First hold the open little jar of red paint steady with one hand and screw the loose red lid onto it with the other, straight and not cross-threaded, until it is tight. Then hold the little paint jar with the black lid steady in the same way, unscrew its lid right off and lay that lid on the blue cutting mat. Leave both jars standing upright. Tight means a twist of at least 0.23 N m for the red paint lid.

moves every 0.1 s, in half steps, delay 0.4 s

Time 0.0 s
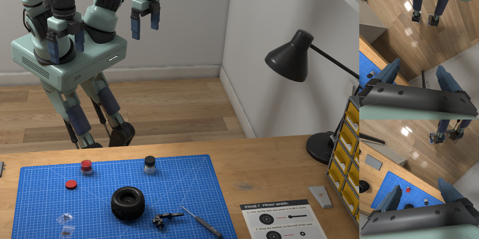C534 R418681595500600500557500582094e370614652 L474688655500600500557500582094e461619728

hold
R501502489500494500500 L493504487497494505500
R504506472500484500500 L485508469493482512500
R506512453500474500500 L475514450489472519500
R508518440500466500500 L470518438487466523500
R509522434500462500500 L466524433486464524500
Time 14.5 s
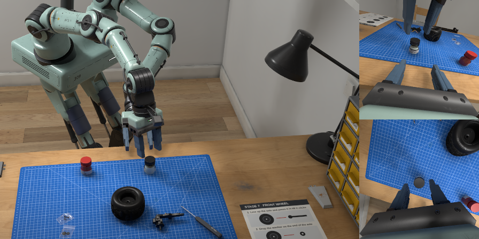C534 R485736550513598484423500437051e438668622 L476749571517534407402500482066e489702691

R501550498
R501538498
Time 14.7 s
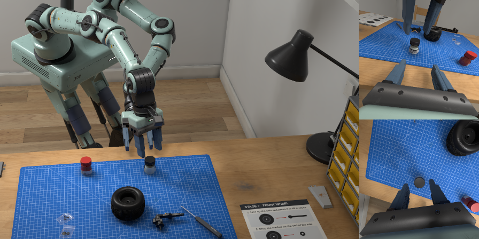C534 R485736550513598484423500437051e438668622 L475749571517534407402500482066e489702691

R500520500
R500508500
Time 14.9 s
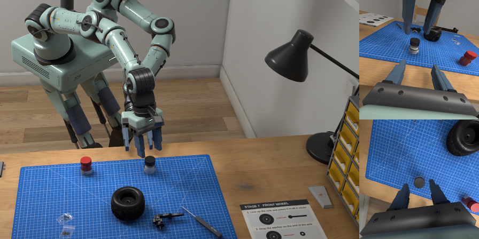C534 R485736550513598484423500437051e438669622 L475749571517534407402500482066e489702691

hold
R500500500500500500460
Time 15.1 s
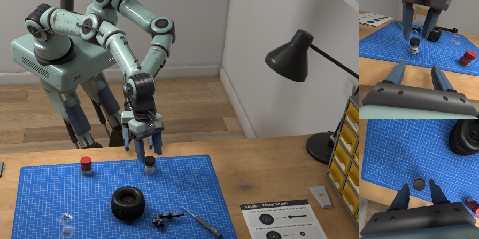C534 R485741550513598484423500437051e438671622 L475749571517534407402500482066e489702691

R500500500500500500460
R500500500500500500463
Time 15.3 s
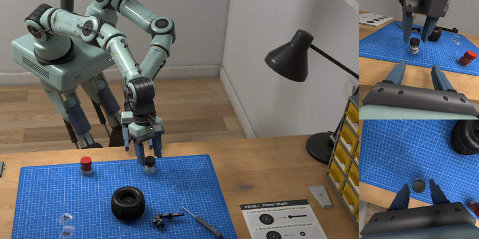C534 R485743550513598484423500437051e438672621 L475749571517534407402500482066e489702691

hold
hold
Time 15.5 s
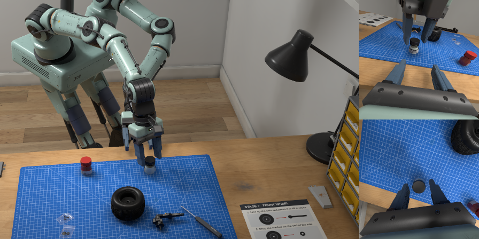C534 R485744550513598484423500437051e438672621 L475749571517534407402500482066e489702691

R499494502
R497488505
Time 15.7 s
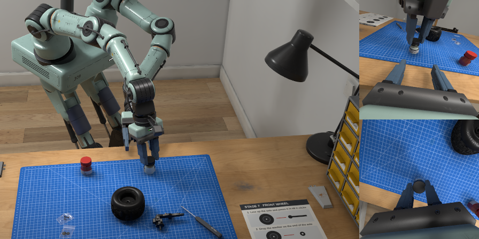C534 R485744550513598484423500437031e438672621 L475749571517534407402500482066e489702691

R487484516
R476484528
R467492539
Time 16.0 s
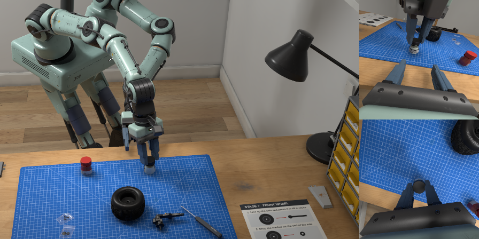C534 R485744550513598484423500437031e438672621 L475749571517534407402500482066e489702691

R466500541
R474510531
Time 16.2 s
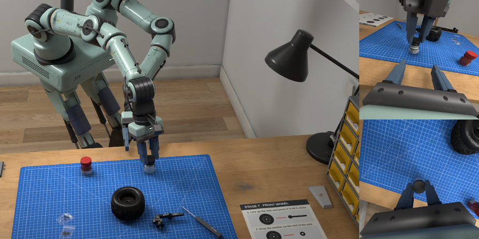C534 R485743550513598484423500437031e439672622 L475749571517534407402500482066e489702691

R483514518
R492514507
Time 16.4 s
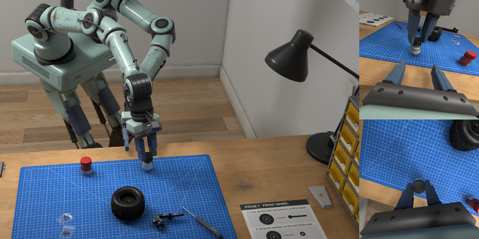C534 R483741553513598484423500437031e439667624 L475749571517534407402500482066e489702691

hold
R500504500
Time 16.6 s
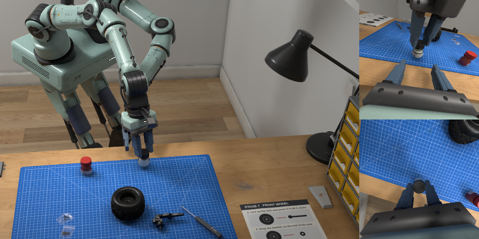C534 R480742556513598484423500437031e439661628 L475749571517534407402500482066e489702691

R500502500500500500510
hold
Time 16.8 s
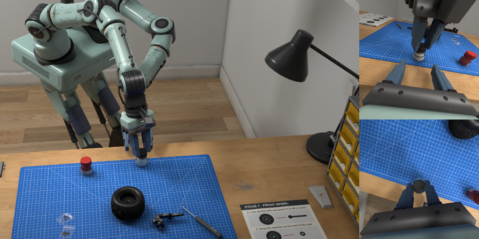C534 R478743558513598484423500437031e439658629 L475749571517534407402500482066e489702691

hold
hold
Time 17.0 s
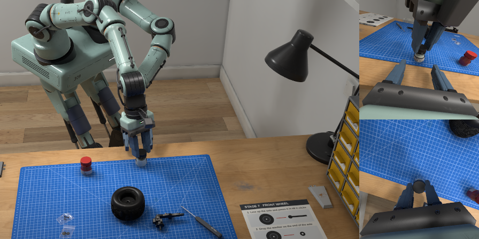C534 R478744558513598484423500437031e439658629 L475749571517534407402500482066e489702691

L502500497
R500500500507500504500 L505506478
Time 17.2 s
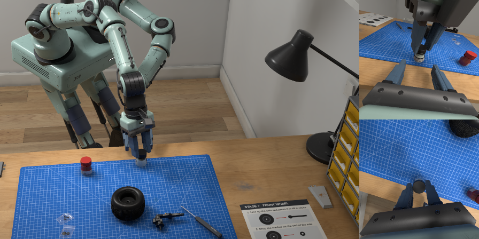C534 R478744558513598484423500437042e439658629 L475749571517534407402500482066e489702691

R500500500511500509500 L509510455
R500500500516500513500 L512514438
R500500500517502514500 L514512434
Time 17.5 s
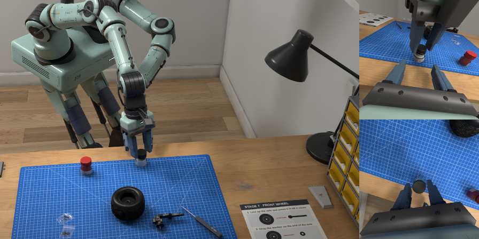C534 R478744558513598484423500437041e439658629 L475749571517534407402500482066e489702691

R500500500519502515500 L511508447
R499500502517502514500 L508504461
